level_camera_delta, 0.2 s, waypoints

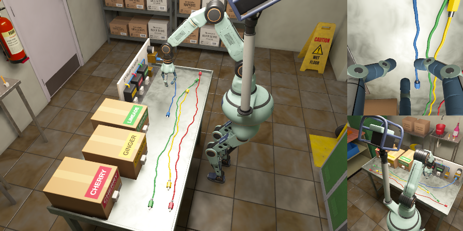R -40 1025 1390, 0 99 -11, 69 -8 -72, 34, tips 0 -25 147, 22 12 146, -21 12 146. Base. Camera 1154, 0 69 72, 100 0 0

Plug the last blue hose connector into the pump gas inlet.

R502512450499485500501t500500500i500500500m500500500 B500500500
